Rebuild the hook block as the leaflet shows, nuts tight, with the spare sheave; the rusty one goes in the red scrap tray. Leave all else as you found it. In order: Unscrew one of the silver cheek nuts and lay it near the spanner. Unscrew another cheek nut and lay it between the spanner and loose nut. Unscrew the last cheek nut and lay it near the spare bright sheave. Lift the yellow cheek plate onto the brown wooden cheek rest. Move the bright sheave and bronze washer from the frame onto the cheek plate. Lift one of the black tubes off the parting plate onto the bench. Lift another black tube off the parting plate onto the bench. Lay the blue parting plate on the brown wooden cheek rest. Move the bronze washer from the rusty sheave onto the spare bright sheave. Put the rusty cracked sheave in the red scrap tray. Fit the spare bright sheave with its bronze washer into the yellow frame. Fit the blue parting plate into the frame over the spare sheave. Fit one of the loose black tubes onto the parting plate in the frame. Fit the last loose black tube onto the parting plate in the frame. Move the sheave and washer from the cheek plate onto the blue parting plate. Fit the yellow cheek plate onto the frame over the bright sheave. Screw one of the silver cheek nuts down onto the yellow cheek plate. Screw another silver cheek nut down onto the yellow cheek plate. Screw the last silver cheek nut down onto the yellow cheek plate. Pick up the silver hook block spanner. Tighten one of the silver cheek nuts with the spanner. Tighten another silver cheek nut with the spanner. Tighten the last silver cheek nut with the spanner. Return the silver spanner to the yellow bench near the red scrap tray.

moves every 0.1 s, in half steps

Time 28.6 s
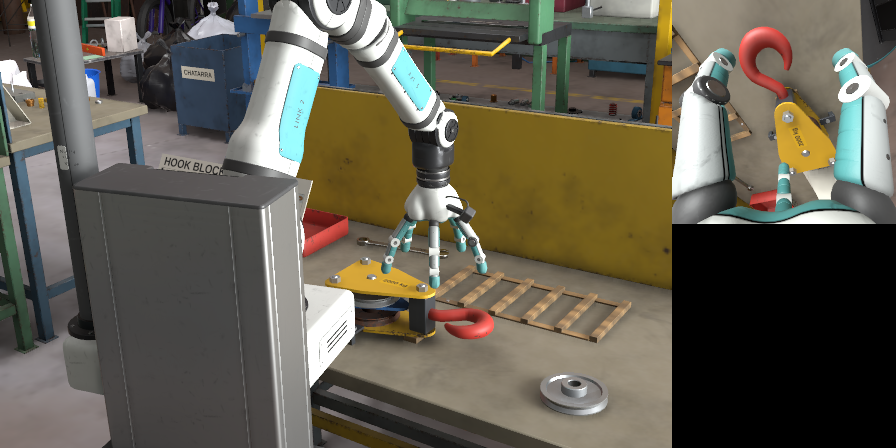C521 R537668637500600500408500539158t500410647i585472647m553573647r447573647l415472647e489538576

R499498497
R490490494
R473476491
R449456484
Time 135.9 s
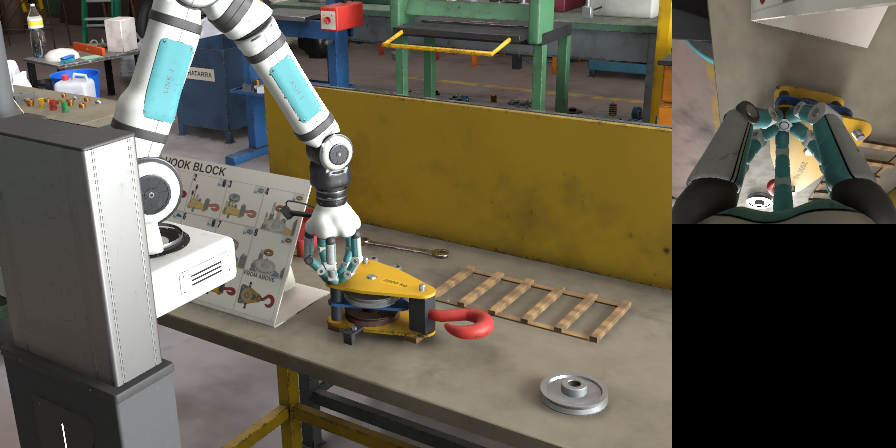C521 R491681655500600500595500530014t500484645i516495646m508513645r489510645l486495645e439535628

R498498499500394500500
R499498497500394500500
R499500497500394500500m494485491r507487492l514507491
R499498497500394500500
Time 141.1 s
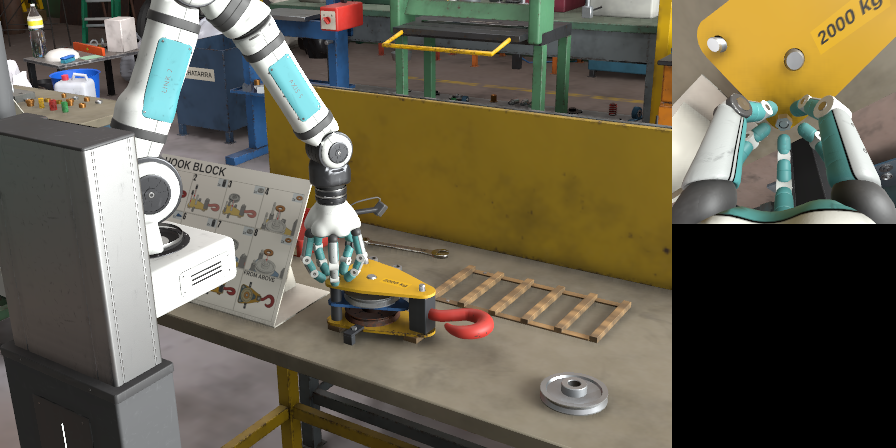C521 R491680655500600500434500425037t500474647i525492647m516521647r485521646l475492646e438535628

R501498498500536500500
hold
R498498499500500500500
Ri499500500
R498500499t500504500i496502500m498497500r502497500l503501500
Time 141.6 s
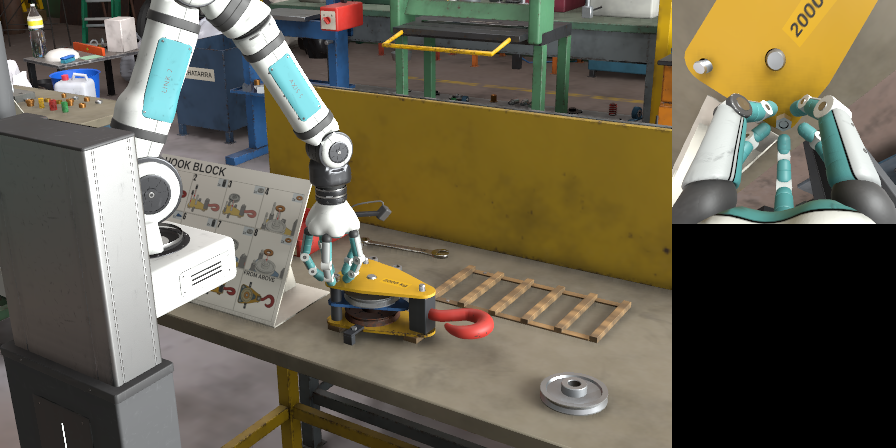C521 R491680655500600500423500436037t500474647i525492647m516521647r485521646l475492646e438535628

R501502498500496500500t500507500i495502500m496494500r504494500l507502500
R501502498500492500500t500505500i495502500m497496500r506492500l505502500
R501502498500486500500t500505500i495502500m497496500r503496500l505502500
R498502499500460500500t500505500i495502500m497496500r503496500l505502500
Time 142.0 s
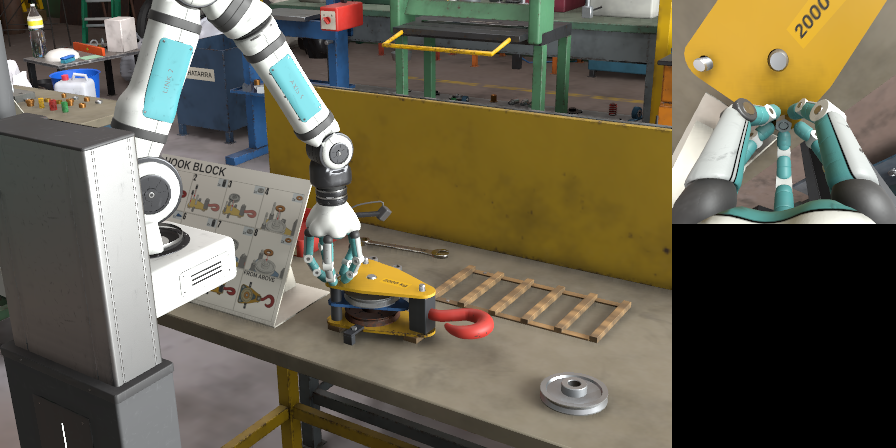C521 R491681655500600500427500432024t500480647i519494647m512517647r489515647l481494647e439535628

R498500499500424500500t500504498i495502497m496495497r503497497l505502497
R498500499502402501500t500508496i488503494m492489494r507490494l512504494
R499500497502396501500t500510494i487504492m492489492r508489492l513505492
R501498498501394498500t500512494i484504491m491487492r509488492l514505492
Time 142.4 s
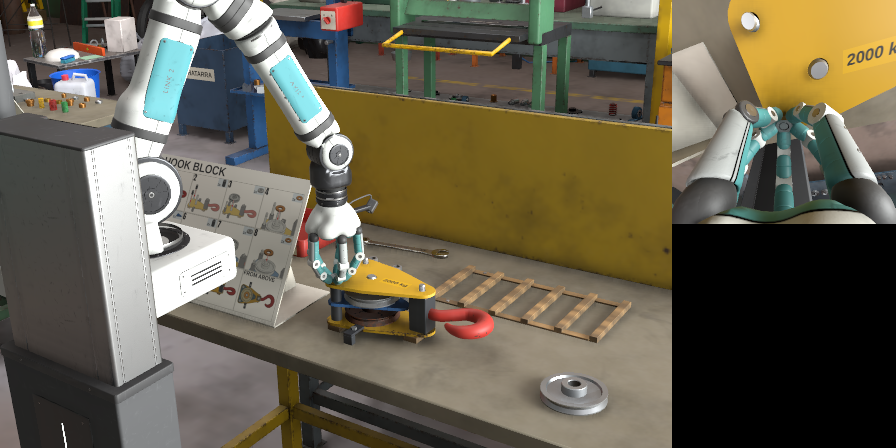C521 R491681655500600500483500401015t500483646i516496645m509512645r491512645l485495645e439535628

R501498498501394498500m492488492
R499496497500394500500i485503491l514504492
R499498497500394500500
R500498500500394500500i484502491r509489492
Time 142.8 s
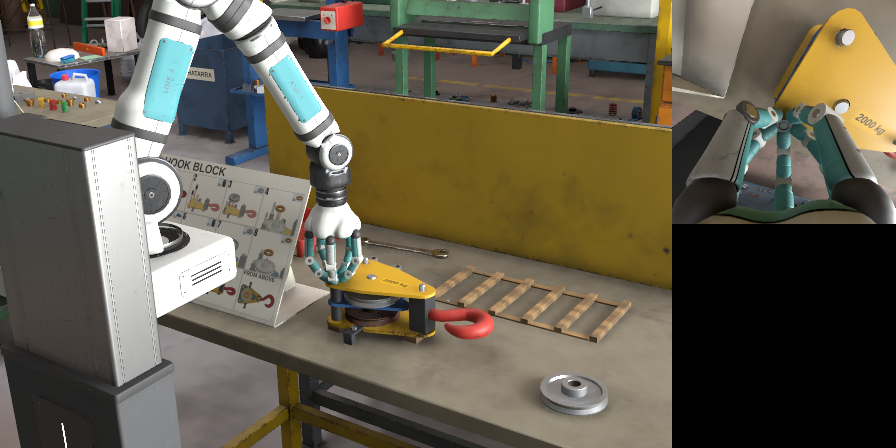C521 R491681655500600500558500419015t500484646i515497645m508512645r491511645l485495645e439535628

R498496499500394500500
R499498497500394500500
R499498497500394500500
R499496497500396500500
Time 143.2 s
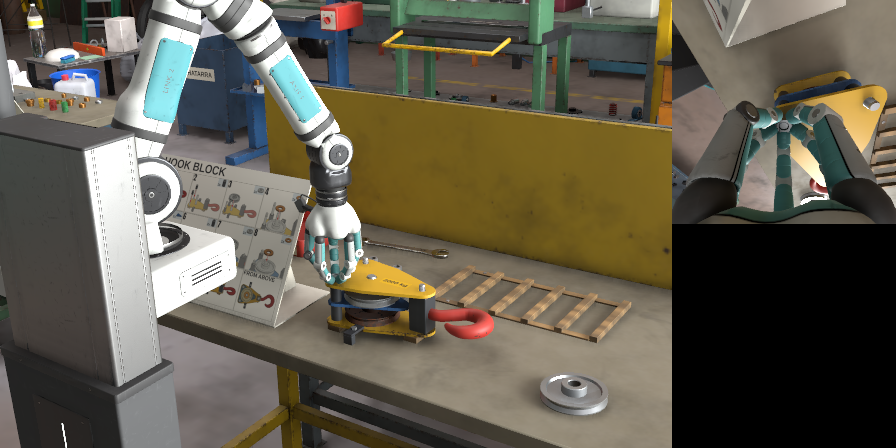C521 R491681655500600500599500484015t500484646i515497645m508512645r491511645l486495645e439535628

R499498497500396500500t500512493i484501491m493487491
R499498497500394500500
R499496497500394500500
R499498497500394500500
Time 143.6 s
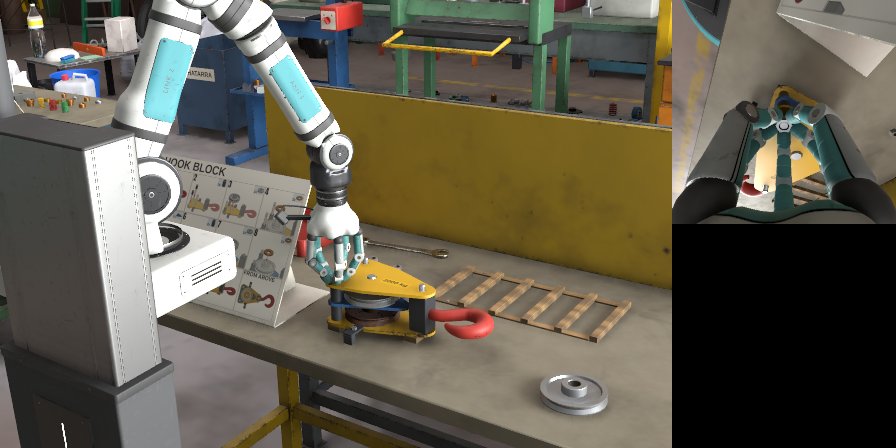C521 R491681655500600500581500558015t500484646i515496645m509512645r491512645l486495645e439535628

R499498497500394500500
R499496497501394498500
R499498497501394498500
R499498497500394500500
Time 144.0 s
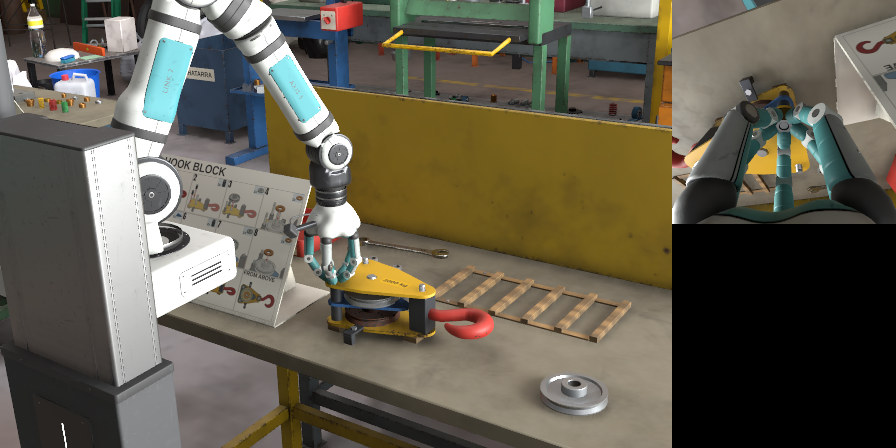C521 R491681655500600501516499599015t500484646i515496645m509512645r491512645l486495645e439535628

R499496497500394500500i483500490r509489492l513503493
R499498497500394500500
R499498497500394500500
R499496497500394500500
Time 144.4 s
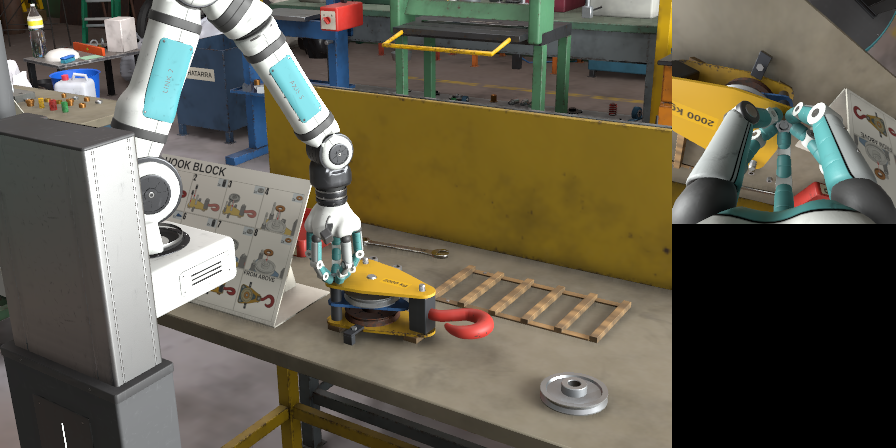C521 R491681655500600500441500581015t500484646i515496645m509512645r491512645l485495645e439535628

R501498498501396498500
R501498498501396498500
R501496498500394500500
R501498498500394500500
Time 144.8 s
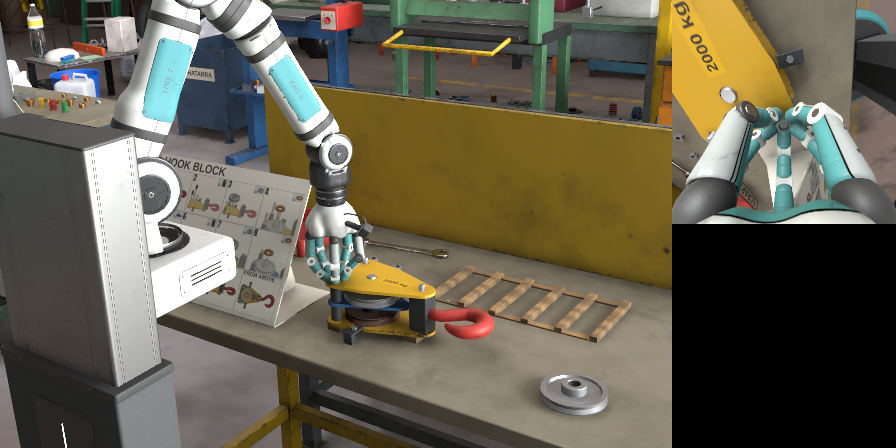C521 R491681655500600500401500516015t500484646i515496645m509512645r491512645l485495645e439535628

R501498498500408500500
R501498498501446498500
hold
R501498498500498500500
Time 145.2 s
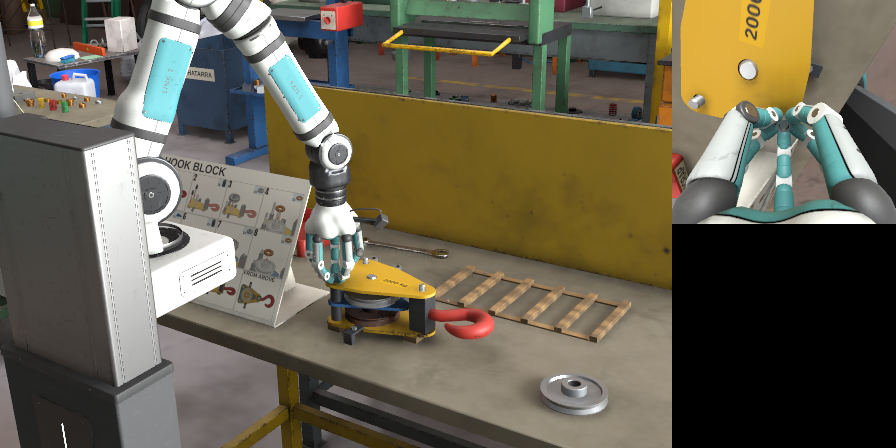C521 R491681655500600500404500473015t500484646i515496645m509512645r491512645l485495645e439535628

hold
hold
R501496498500504500500t500508495i489500494m495491494r506493495l509502495
R501494498500506500500t500502499i497500499m499498499r501498499l502500499
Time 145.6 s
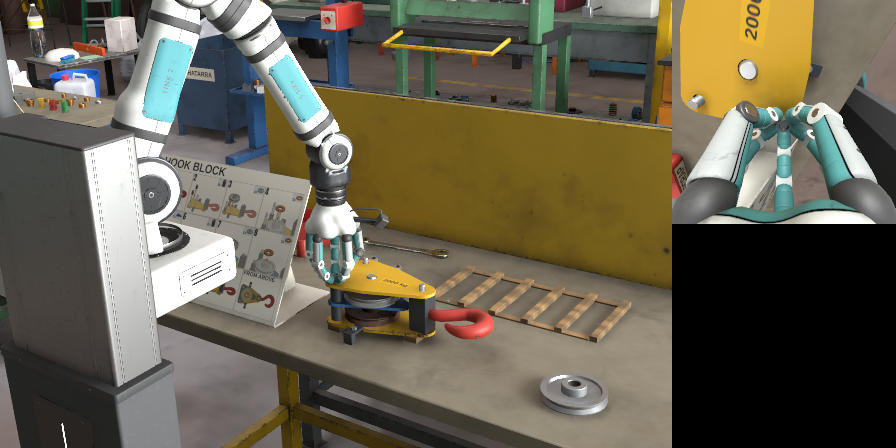C521 R491681655500600500404500473015t500483646i515496645m509512645r491512645l485495645e439535628

R501494498500510500500t500499500i501500500m500501500r500501500l499500500
R501494498500522500500
R501494498500556500500m500500499r500500499
R499496497500588500500t500499499i501500499m500500499r499500499l500499499
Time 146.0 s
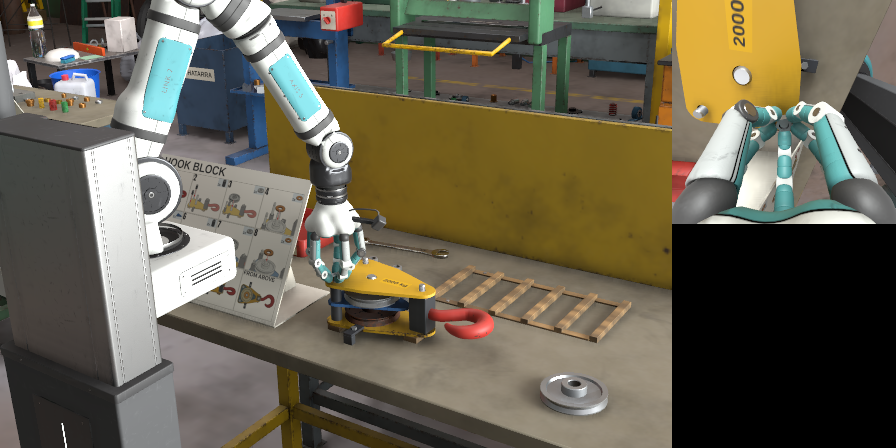C521 R491680655500600500400500495019t500482646i516496646m510514645r491515646l483495646e438535628

R498498499500602500500t500496500i503499500m502503499r497502499l497498499
R498500499500604500500t500493501i507497501m505507501r494506500l493496500
R501500498500606500500t500493501i507497501m506509501r494507500l492497501
R499500497500606500500i506497501m504506501r496505501
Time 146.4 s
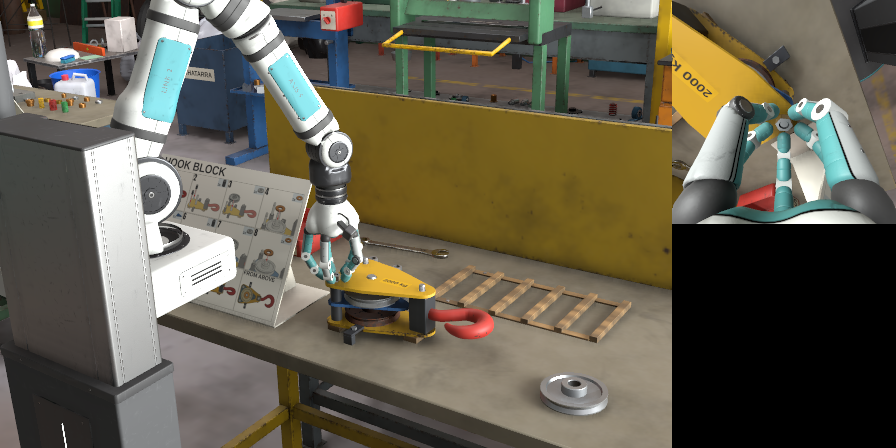C521 R491680655500600500425500566032t500476646i521493646m514519646r486519645l478492646e438535627

R498500499500606500500m502502501
R498500499500606500500t500499500m500500501
R501498498500606500500
R501498498502604501500
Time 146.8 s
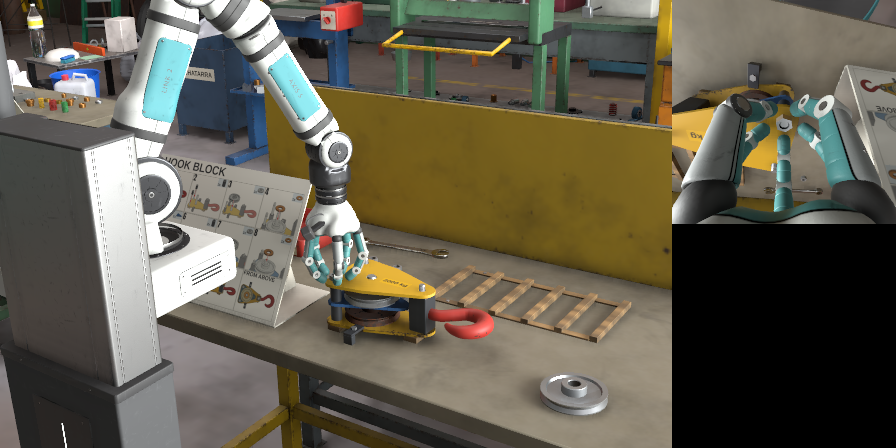C521 R491680655500600500494500600037t500474646i525492646m516521647r484521646l475492646e438535628

R498500499502604501500
R498500499500606500500
R499498497500606500500
R501498498500606500500
